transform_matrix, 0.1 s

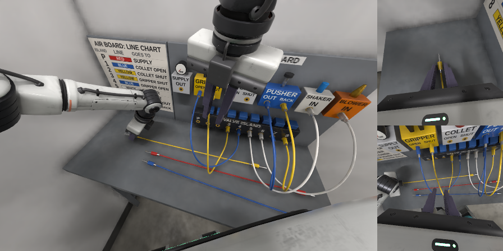R 363 -132 267, 18 -2 -98, -69 -71 -11, 24. L 569 144 17, 26 47 -84, 88 -48 0, 25. Base. Head -13 47. Camera 147 -18 483, 66 -16 -73, -23 -97 0
right matrix: 0.700 -0.692 0.176 0.363 -0.700 -0.714 -0.022 -0.132 0.141 -0.108 -0.984 0.267; gripper: 0.024
left matrix: 0.406 0.877 0.258 0.569 0.741 -0.481 0.469 0.144 0.535 0.001 -0.845 0.017; gripper: 0.025
base: 0.000 0.000 0.000
head: -0.231 0.822

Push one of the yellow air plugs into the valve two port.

left matrix: 0.407 0.876 0.257 0.569 0.741 -0.482 0.468 0.145 0.534 0.000 -0.846 0.015; gripper: 0.000
